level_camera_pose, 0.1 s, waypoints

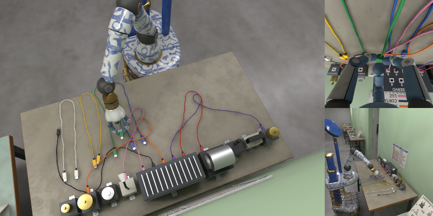R -169 1032 321, 16 83 -53, 96 -26 -13, 16, tips 0 -12 146, 8 13 139, 18 -10 95. Base. Camera 1086, 2 92 40, 100 -2 0
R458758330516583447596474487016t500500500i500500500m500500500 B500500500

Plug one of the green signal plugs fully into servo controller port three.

R468747327517584449596474488001t500523486i490484489
